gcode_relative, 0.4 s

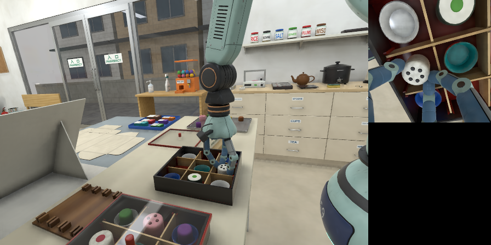R 316 -109 42, -1 0 -100, 70 -71 -1, 24, tips 0 -47 147, 6 2 147, -6 2 147. Base. Camera 206 392 320, 38 -88 -27, -92 -38 -7

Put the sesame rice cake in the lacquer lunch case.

G91 G1 X-0.3 Y0.2 Z-0.8 A0.0 B0.0 C0.0 S29.5
M100 (thumb) 0.0 -14.6 0.1
M100 (index) 12.9 6.9 6.7
M100 (middle) -12.4 8.3 6.0
